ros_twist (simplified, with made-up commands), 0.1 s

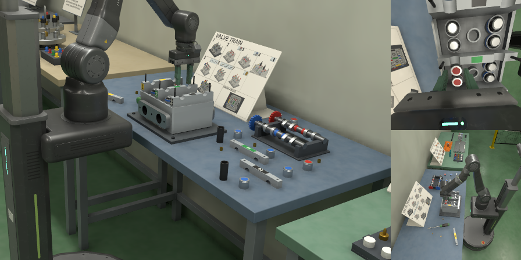R 459 7 151, 0 0 -100, -100 2 0, 38. Base. Camera -647 -1530 695, 57 74 -36, 81 -59 5

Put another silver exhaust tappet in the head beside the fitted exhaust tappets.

twist: {linear: {x: 0.015, y: -0.088, z: 0.195}, angular: {x: 0.00, y: 0.00, z: 0.00}}
gripper: {position: 0.046}
cmd_vel: {linear: {x: 0.000, y: 0.000}, angular: {z: 0.00}}
